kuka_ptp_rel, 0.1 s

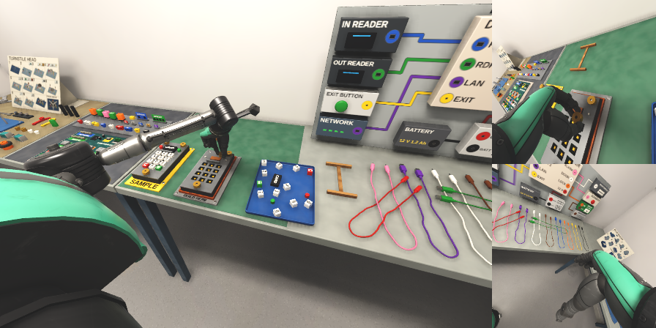R joints 118 106 -67 134 -89 103 -137, 289 -398 363, -1 1 -100, 94 -34 -1, 96, tips 15 -12 123, 21 106 124, 4 106 125, -13 107 122, -28 104 102. L joints 48 62 -46 96 35 -92 87, 521 435 84, 0 -2 -100, -46 -89 1, 16, tips 15 -31 124, 24 -61 125, 7 -61 125, -10 -42 56, -22 -41 51. Torso joints 320. Base. Camera 97 47 504, 64 43 -64, 54 -84 -3

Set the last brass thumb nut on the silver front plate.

L: PTP_REL {A1 2.59, A2 -3.55, A3 0.22, A4 -7.31, A5 -2.11, A6 -2.82, A7 2.78}
L: GRIP(0.6)
